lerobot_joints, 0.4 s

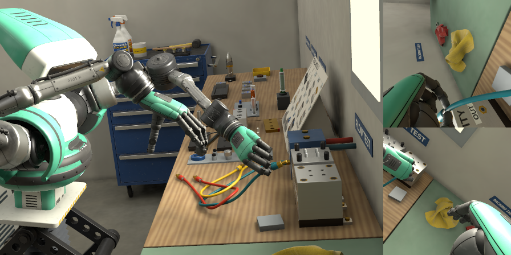R joints 8 116 27 124 101 -69 46, 437 -263 1142, 0 0 -100, 100 0 0, 96, tips 15 -12 123, 21 106 124, 4 106 125, -13 107 122, -28 104 102. L joints 113 20 -111 87 59 -25 -8, 646 -75 997, 77 4 -64, -5 100 -1, 0, tips 17 -35 106, 20 -55 109, 6 -45 63, -10 -43 56, -22 -42 50. Torso joints 229. Base. Camera 646 -1456 1537, -14 95 -28, 99 11 -10
{"right_j1.pos": 8.5, "right_j2.pos": 115.9, "right_j3.pos": 27.3, "right_j4.pos": 123.9, "right_j5.pos": 101.1, "right_j6.pos": -68.9, "right_j7.pos": 45.7, "right_grip.pos": 100, "right_thumb_x.pos": 14.9, "right_thumb_y.pos": -12.0, "right_thumb_z.pos": 123.1, "right_index_x.pos": 21.1, "right_index_y.pos": 105.6, "right_index_z.pos": 124.2, "right_middle_x.pos": 4.0, "right_middle_y.pos": 106.3, "right_middle_z.pos": 125.3, "right_ring_x.pos": -12.5, "right_ring_y.pos": 106.7, "right_ring_z.pos": 121.6, "right_little_x.pos": -28.1, "right_little_y.pos": 104.3, "right_little_z.pos": 102.2, "left_j1.pos": 113.2, "left_j2.pos": 19.6, "left_j3.pos": -111.3, "left_j4.pos": 86.8, "left_j5.pos": 58.9, "left_j6.pos": -24.7, "left_j7.pos": -8.2, "left_grip.pos": 0, "left_thumb_x.pos": 16.9, "left_thumb_y.pos": -35.2, "left_thumb_z.pos": 106.3, "left_index_x.pos": 19.7, "left_index_y.pos": -54.9, "left_index_z.pos": 108.9, "left_middle_x.pos": 6.4, "left_middle_y.pos": -45.1, "left_middle_z.pos": 62.6, "left_ring_x.pos": -10.2, "left_ring_y.pos": -43.3, "left_ring_z.pos": 55.7, "left_little_x.pos": -22.0, "left_little_y.pos": -42.2, "left_little_z.pos": 50.3, "t1.pos": 229.4, "forward.pos": 0.0, "left.pos": 0.0, "turn_left.pos": 0.0}

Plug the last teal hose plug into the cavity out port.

{"right_j1.pos": 8.5, "right_j2.pos": 115.8, "right_j3.pos": 27.2, "right_j4.pos": 124.0, "right_j5.pos": 101.0, "right_j6.pos": -68.8, "right_j7.pos": 45.7, "right_grip.pos": 100, "right_thumb_x.pos": 14.9, "right_thumb_y.pos": -12.0, "right_thumb_z.pos": 123.1, "right_index_x.pos": 21.1, "right_index_y.pos": 105.6, "right_index_z.pos": 124.3, "right_middle_x.pos": 3.9, "right_middle_y.pos": 106.3, "right_middle_z.pos": 125.3, "right_ring_x.pos": -12.6, "right_ring_y.pos": 106.7, "right_ring_z.pos": 121.6, "right_little_x.pos": -28.2, "right_little_y.pos": 104.3, "right_little_z.pos": 102.2, "left_j1.pos": 106.6, "left_j2.pos": 14.8, "left_j3.pos": -108.4, "left_j4.pos": 73.2, "left_j5.pos": 96.9, "left_j6.pos": -27.8, "left_j7.pos": -42.9, "left_grip.pos": 0, "left_thumb_x.pos": 19.8, "left_thumb_y.pos": -54.8, "left_thumb_z.pos": 95.1, "left_index_x.pos": 22.5, "left_index_y.pos": -36.7, "left_index_z.pos": 95.7, "left_middle_x.pos": 6.4, "left_middle_y.pos": -44.4, "left_middle_z.pos": 63.3, "left_ring_x.pos": -10.7, "left_ring_y.pos": -43.6, "left_ring_z.pos": 55.2, "left_little_x.pos": -21.3, "left_little_y.pos": -41.4, "left_little_z.pos": 50.8, "t1.pos": 230.1, "forward.pos": 0.0, "left.pos": 0.0, "turn_left.pos": 0.0}
